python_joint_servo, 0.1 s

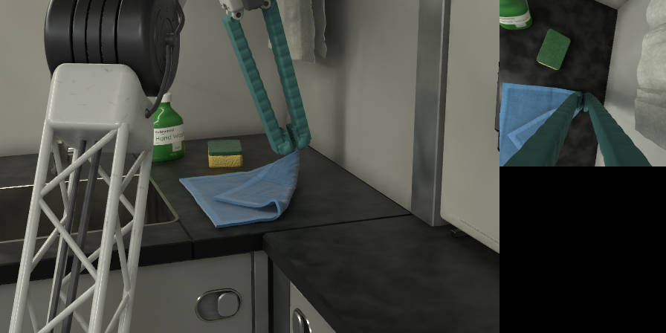R joints 3 26 54 -14 88 -32, 985 -152 1154, 19 -26 -95, 44 -84 32, 3. Torso joints 174. Camera -492 -319 1527, 95 16 -28, 16 -99 -2
arm.servo_j([0.054, 0.453, 0.947, -0.252, 1.535, -0.561])
arm.gripper.move(0.003)
torso.move(0.174)

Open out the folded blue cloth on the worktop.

arm.servo_j([0.069, 0.482, 0.931, -0.235, 1.555, -0.580])
arm.gripper.move(0.001)
